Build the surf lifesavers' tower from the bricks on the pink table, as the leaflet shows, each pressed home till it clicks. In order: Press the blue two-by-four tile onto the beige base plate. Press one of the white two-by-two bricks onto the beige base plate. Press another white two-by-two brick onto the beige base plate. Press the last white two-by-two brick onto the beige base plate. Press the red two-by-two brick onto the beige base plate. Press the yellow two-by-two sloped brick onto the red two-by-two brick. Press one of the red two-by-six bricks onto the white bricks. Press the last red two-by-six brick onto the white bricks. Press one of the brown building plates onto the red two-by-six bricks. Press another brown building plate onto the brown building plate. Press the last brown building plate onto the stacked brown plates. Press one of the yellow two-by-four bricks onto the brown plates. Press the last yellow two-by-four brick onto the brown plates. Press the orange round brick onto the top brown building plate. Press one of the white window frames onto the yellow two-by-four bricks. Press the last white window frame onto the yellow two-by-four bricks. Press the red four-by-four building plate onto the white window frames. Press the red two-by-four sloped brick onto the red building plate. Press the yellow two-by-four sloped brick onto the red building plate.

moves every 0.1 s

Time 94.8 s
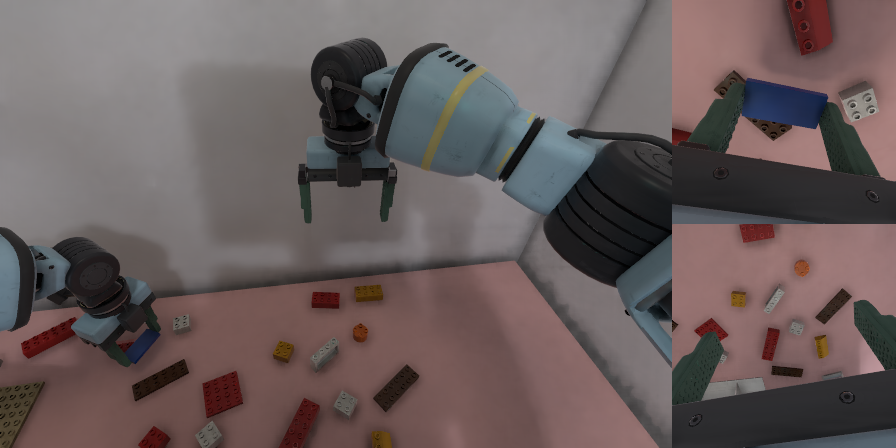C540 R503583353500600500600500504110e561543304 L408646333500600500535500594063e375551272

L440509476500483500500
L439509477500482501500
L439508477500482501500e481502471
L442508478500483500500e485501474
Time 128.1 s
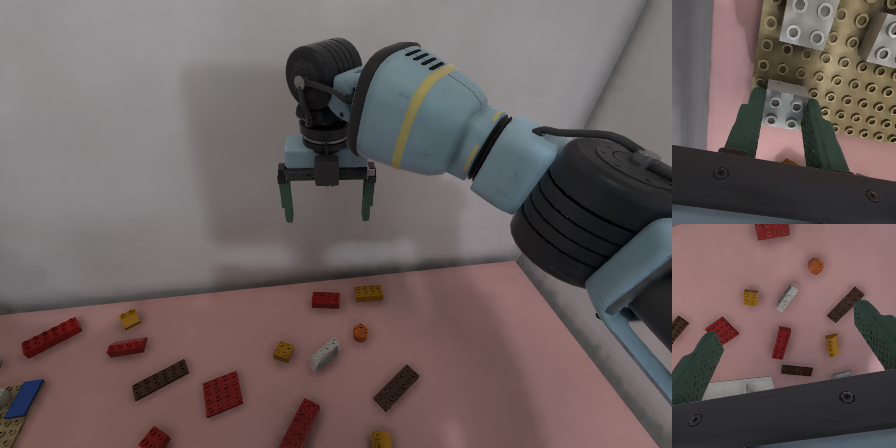C540 R496583354500600500600500504110e553542303 L334654294500600499599500515030e356555234

L501505500
L502509499
L500507499
hold
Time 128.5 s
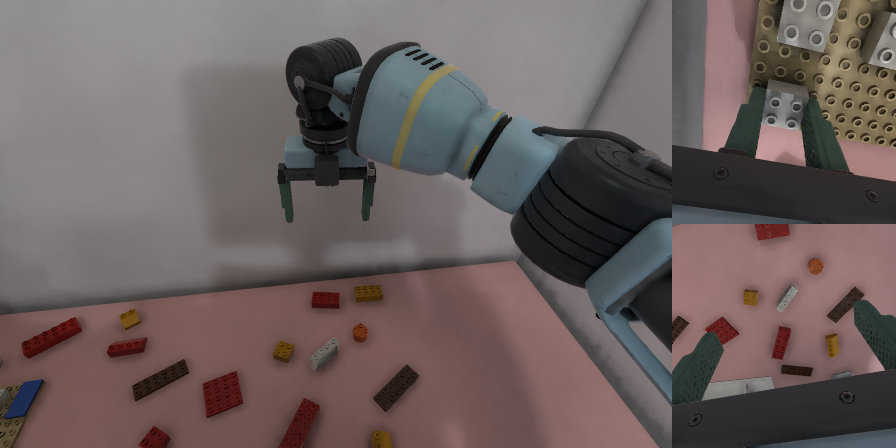C540 R496583354500600500600500504110e553542303 L335656294500600499599500515030e356556235

L499501501
L501502502
L502501500
L502501497
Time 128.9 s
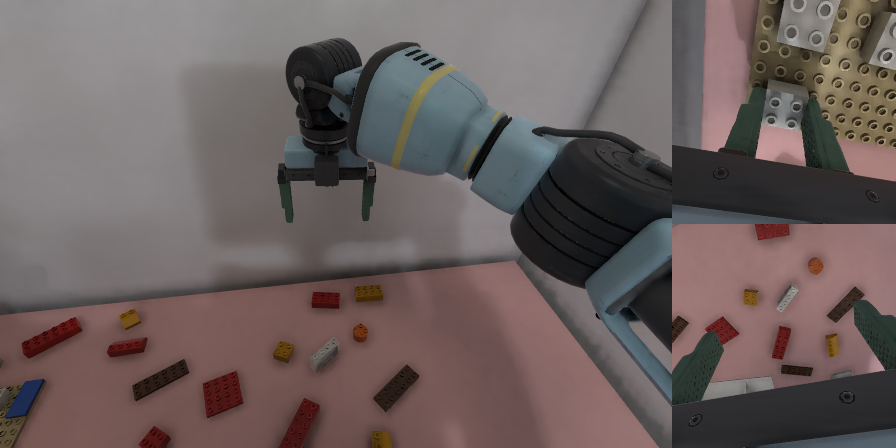C540 R496583354500600500600500504110e553542303 L335656294500600499599500515030e356556236

L499501498
L497503499
L497508500
L497514500
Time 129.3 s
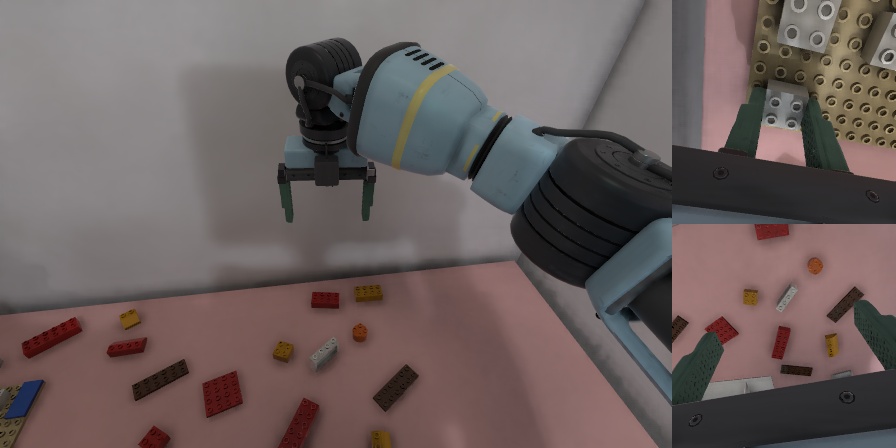C540 R496583354500600500600500504110e552542303 L334656294501600500599499515030e356556236

L498514500
L498512499
L498507499
R497500502 L498503499
